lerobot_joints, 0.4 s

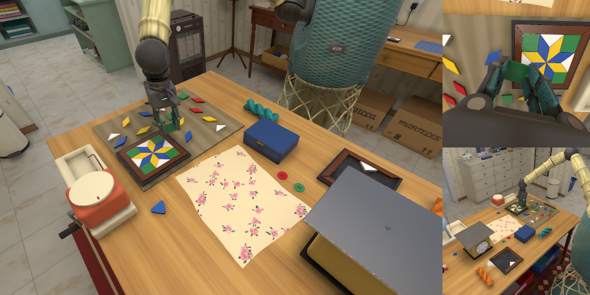R joints 139 42 11 100 -53 -51 -31, 730 -463 106, 0 0 -100, 78 -63 0, 38. Torso joints 603. Base. Camera 1185 -66 577, -64 -29 -71, -40 92 -1
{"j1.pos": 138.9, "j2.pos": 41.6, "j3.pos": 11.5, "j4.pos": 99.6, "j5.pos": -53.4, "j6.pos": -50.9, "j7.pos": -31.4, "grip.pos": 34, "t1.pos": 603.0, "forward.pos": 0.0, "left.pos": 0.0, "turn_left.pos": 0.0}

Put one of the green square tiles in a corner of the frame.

{"j1.pos": 138.2, "j2.pos": 34.1, "j3.pos": 15.6, "j4.pos": 107.0, "j5.pos": -53.3, "j6.pos": -46.5, "j7.pos": -23.0, "grip.pos": 29, "t1.pos": 603.7, "forward.pos": 0.2, "left.pos": 0.0, "turn_left.pos": 0.0}
